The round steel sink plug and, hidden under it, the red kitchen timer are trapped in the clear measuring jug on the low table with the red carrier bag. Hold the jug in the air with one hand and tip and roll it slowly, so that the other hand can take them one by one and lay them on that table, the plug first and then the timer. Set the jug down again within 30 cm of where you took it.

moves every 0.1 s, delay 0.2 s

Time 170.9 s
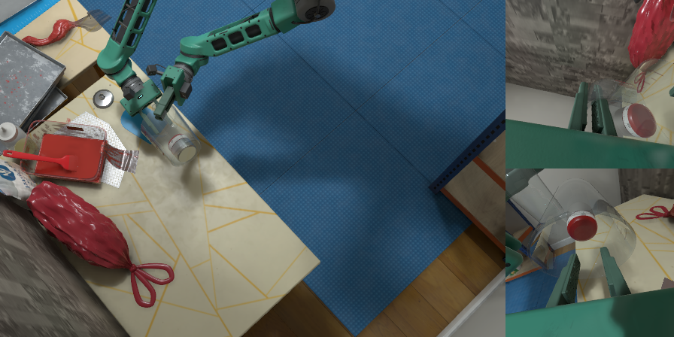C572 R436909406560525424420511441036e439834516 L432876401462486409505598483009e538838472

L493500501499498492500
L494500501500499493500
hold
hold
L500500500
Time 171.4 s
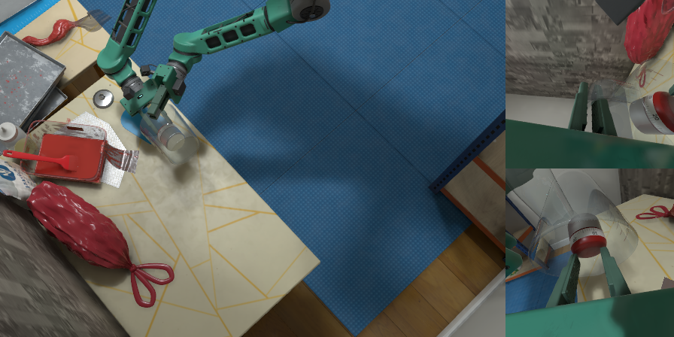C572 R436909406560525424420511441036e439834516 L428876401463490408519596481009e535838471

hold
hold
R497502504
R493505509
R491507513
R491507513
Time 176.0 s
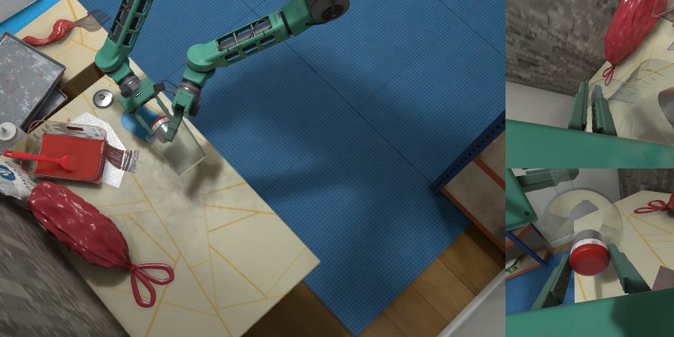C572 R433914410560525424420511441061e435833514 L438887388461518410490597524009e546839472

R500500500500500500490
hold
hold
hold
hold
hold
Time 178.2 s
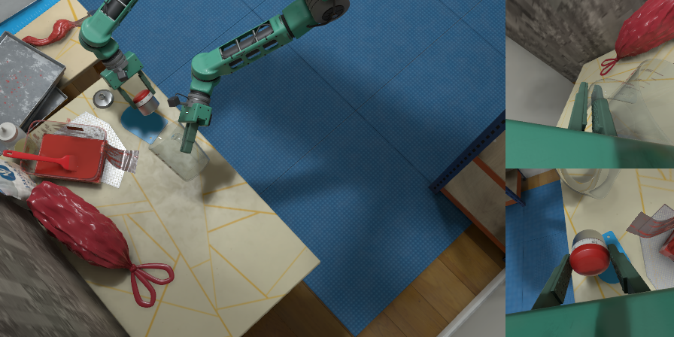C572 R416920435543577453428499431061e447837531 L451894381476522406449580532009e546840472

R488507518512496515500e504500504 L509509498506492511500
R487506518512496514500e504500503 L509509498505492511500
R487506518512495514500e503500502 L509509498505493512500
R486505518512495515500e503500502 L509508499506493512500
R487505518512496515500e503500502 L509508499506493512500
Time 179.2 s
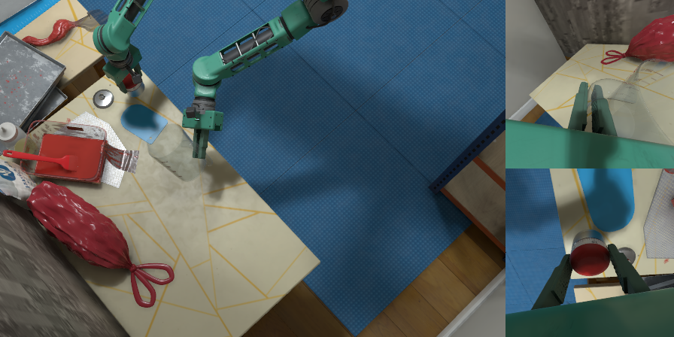C572 R403927454500600496441497419061e450837534 L460903379489533406416547526009e545840471

R493514511507498508500 L509509499506493511500
R495519506504498505500 L509509499505493511500
R498522502 L508508499505493512500
R499521500501500501519 L508509499505492512500
R500513499500500500500 L508508499505492512500
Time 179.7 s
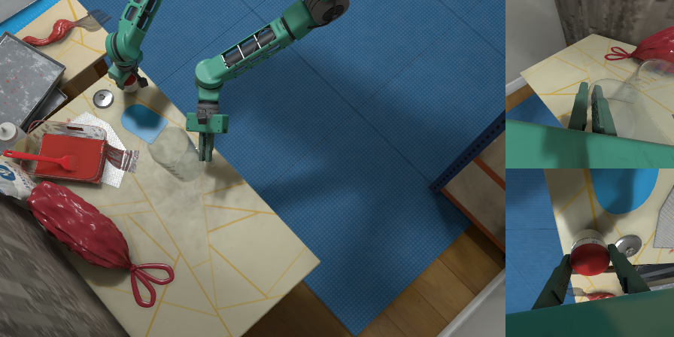C572 R399933459484598508445498416061e450837533 L464907379494540409406527519009e545839471

R500505500 L507509499505493512500
L507508499505493512500
L508509499505493511500
L506510499505494509500
L504513499504496507500
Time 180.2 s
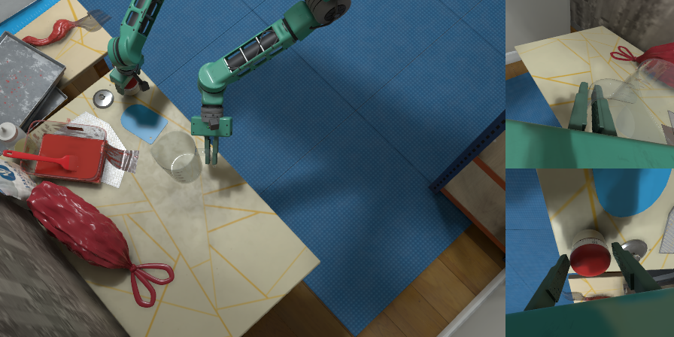C572 R399938459484598509445498416079e449837531 L468912378496547412400506507009e546839471

L502514499502498505500
R500498500 L502516500
R500489500 L501516500500499501500
R500478500499500500500 L500516501
R500469499496500501500 L499515500
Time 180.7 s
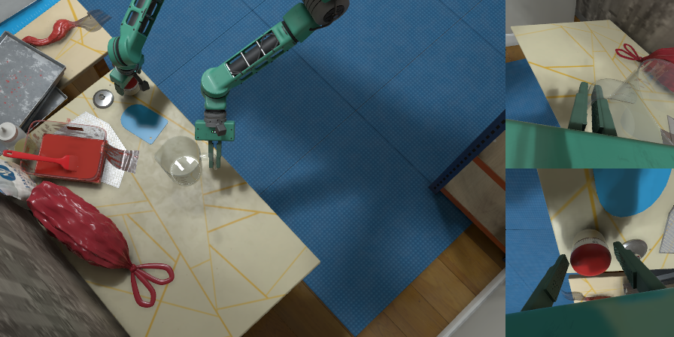C572 R399937460484598509445498416080e449837531 L470919378497550414400498502009e545839470

R502468502493499502500 L500514501
R504474504489498504500 L501509501
R505480504485497505500
R505484505484497505500
R504484504483496505500
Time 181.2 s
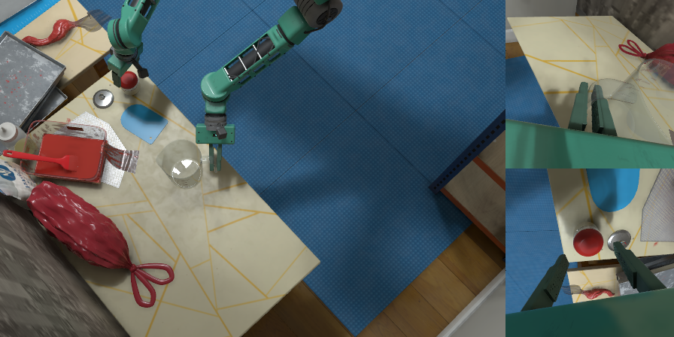C572 R400924460480598497447486416080e454837541 L470925378497550414400497502009e541839468

R504483504483496506500
R505484504483497506500
R505483504483497506500
R505484504484497505500
R504486504487497504500
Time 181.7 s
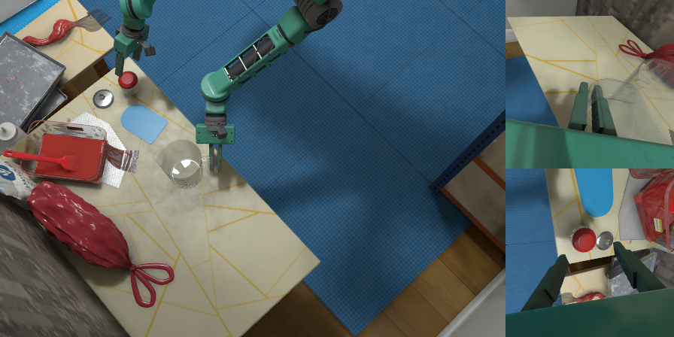C572 R402915462472590468455458421080e465833559 L470925378497550413400497501009e541839468

R503490502490498503500
R501494501494499502500 L500501501
hold
hold
hold
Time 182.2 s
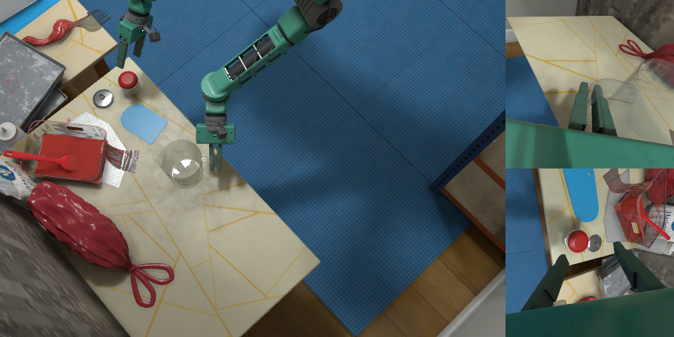C572 R404910463469582451460442429080e473828569 L470925378497550413400497501009e541839468

hold
hold
hold
R501500502
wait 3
L500500501500500500500
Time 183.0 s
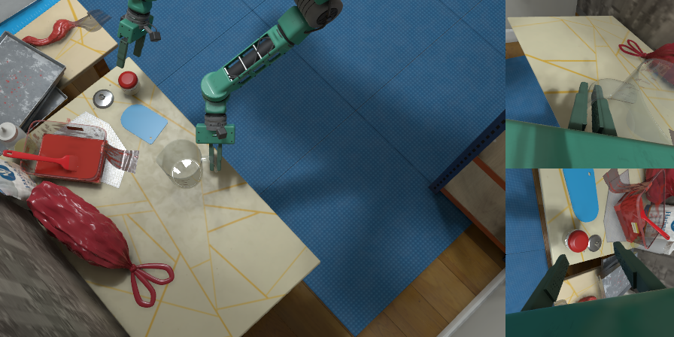C572 R404910463469582451460442429080e473828569 L470925378497550413400497501009e541839468

hold
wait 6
L500500500500500500525
hold
hold
hold
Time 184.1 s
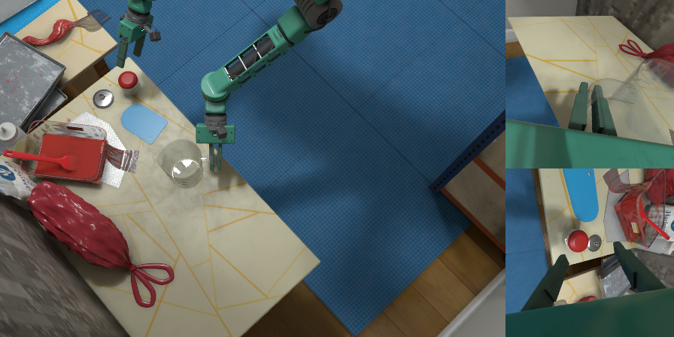C572 R404910463469582451460442429080e473828569 L470925378497550413400497501009e541839468

hold
hold
hold
hold
hold
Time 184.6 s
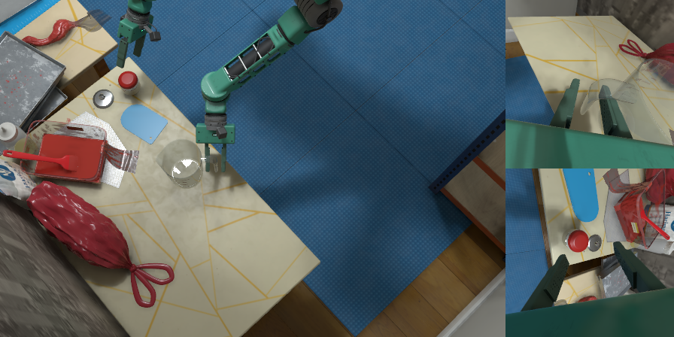C572 R404910463469582451460442429080e473828569 L470925378497550414400497501034e541839468

L500497507
L501491517
L501485528502501499500
L502479535503501499500
L502473538506500500500
L502468539509500500500
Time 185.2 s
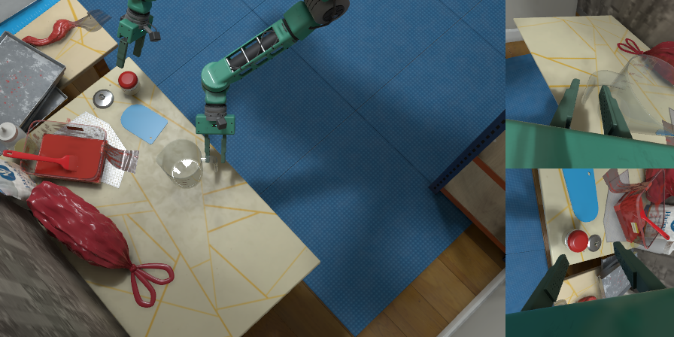C572 R404910463469582451460442429080e473828569 L470921386497551414400497502034e546839471

L501469535511500500500
L501475529510500499500
L500484518507500499500
R499500500 L499493508
hold
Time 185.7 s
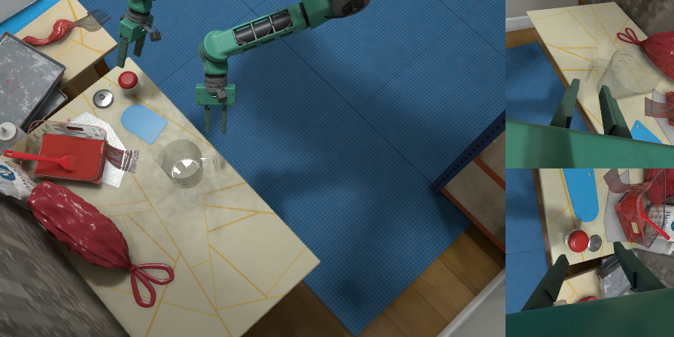C572 R404910464469582451460442429080e473828569 L471907403497564423400498502034e560839476

hold
hold
hold
hold
hold
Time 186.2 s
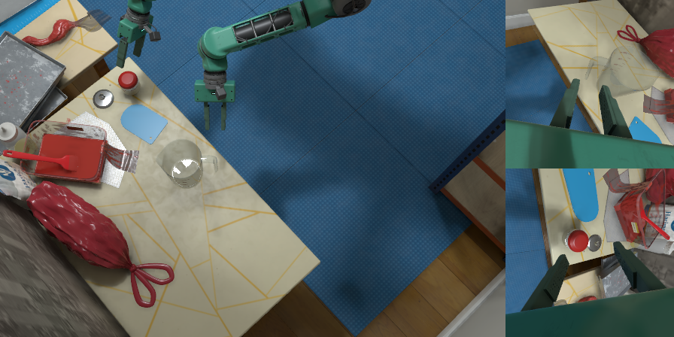C572 R404910464469582451460442429080e473828569 L471906404497565424400498502034e561839476

hold
hold
hold
hold
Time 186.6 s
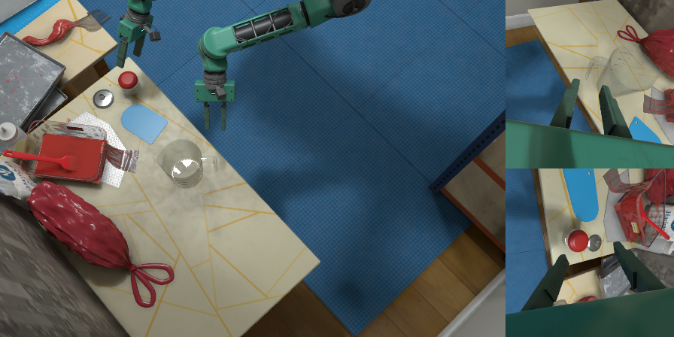C572 R404910463469582451460442429080e473828569 L471906404497565424400498502034e561839476

hold
hold
hold
hold
hold
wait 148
done
